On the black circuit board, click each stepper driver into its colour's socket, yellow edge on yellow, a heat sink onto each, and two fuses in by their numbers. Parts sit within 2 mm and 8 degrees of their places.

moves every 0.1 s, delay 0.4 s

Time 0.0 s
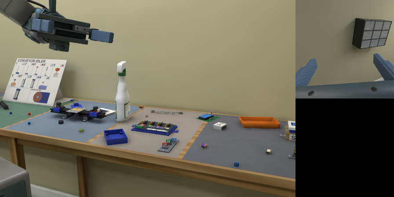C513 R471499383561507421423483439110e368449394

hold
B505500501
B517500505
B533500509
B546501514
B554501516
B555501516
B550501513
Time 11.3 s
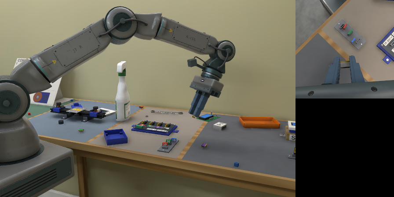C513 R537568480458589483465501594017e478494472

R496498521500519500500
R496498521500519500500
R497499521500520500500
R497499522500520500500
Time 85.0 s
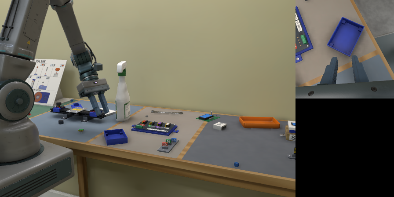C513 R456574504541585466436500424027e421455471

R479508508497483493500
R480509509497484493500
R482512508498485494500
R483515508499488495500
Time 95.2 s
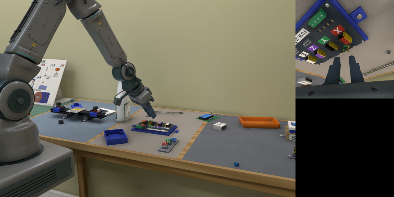C513 R505584529551581529451499587016e432465486

hold
hold
hold
R500502499500502499500
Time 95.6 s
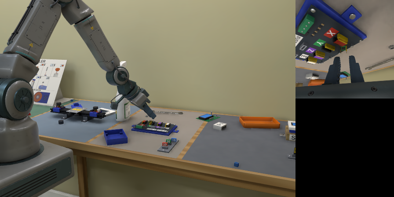C513 R506585530558577527458499591016e426468493

R501504499500503499500
R500506500
R501506500
R500505500
R500503500
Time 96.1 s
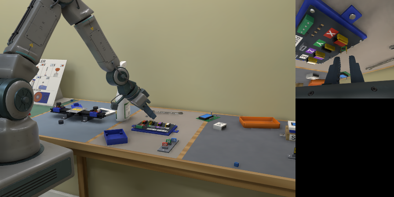C513 R506586530559576526460500592016e425469495

hold
hold
R500500500500500501484
hold
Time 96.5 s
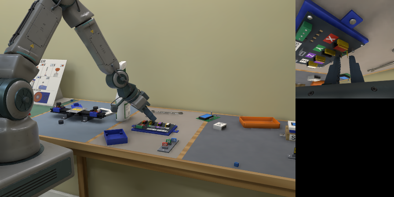C513 R506588530559576525461500592016e426470496

hold
hold
hold
hold
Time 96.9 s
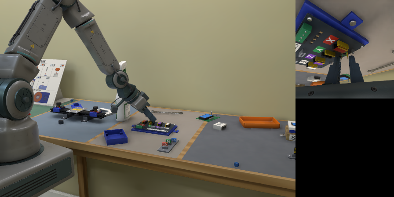C513 R506588530559577525461500592012e426470495

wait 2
R500498500
R500494500
R500488499
R500484495500499500500
R499487481500494500500
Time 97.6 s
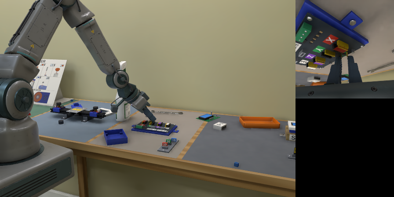C513 R506588530559577525461500592011e426470495

R498492465500489500500
R498496455500485500500e527481451
R496498451500483500500e524485452
R495500450500482500500
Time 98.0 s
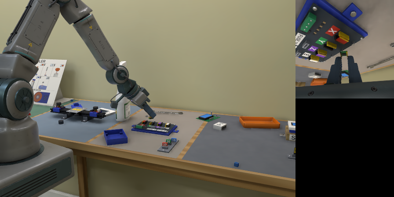C513 R505583527558577527458500591011e426465489

R496501449500482500500
R496506456500483501500
R496514466500486501500
R498518480500490500500
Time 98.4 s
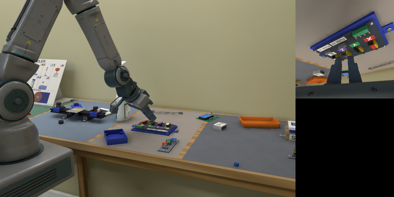C513 R504582506551577540438500578011e437458468

R499518492500495500500
R500512499
hold
hold
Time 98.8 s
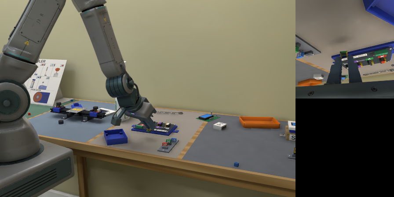C513 R503586491541577549423500564011e447460457

hold
R500503500
R500505500
R500505500
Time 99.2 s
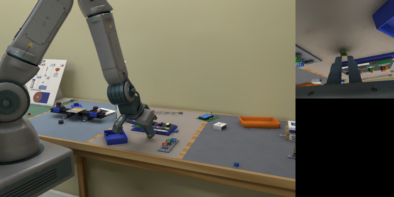C513 R503589491540577550422500563011e450462459

R500503500500500500510
R500502500500499500507
hold
R500500500500500500500
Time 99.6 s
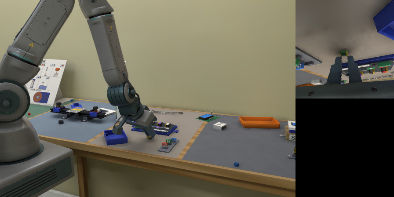C513 R503591491540577550422500563011e451463460

hold
hold
hold
hold
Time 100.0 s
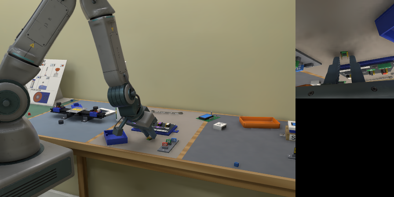C513 R503591491540577550422500563018e452463460

R499500499502500498500
R498500498504500497500
R497501497506500495500
R497500496508500494500
R498501496507500494500
R499500497506500495500
